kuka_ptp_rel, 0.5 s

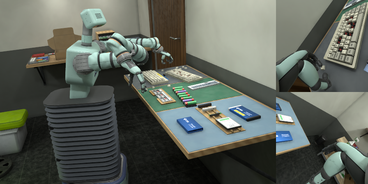R joints 103 24 81 111 -30 -115 -18, 379 -590 1053, 0 0 -100, 60 -80 0, 81, tips 13 -10 103, 18 89 104, 3 90 105. L joints 60 78 -43 94 86 -68 49, 611 375 885, 0 1 -100, -100 4 0, 13, tips 14 -22 91, 14 -57 91, 6 -37 62. Torso joints 170. Base. Camera 405 -1626 1413, -2 94 -35, 100 -1 -9

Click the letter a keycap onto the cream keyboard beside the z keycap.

R: PTP_REL {A1 -0.05, A2 -0.02, A3 0.02, A4 -0.11, A5 -0.01, A6 0.07, A7 0.07}
L: PTP_REL {A1 -11.44, A2 5.12, A3 5.53, A4 -3.36, A5 16.91, A6 10.93, A7 -36.09}
L: GRIP(12.9)
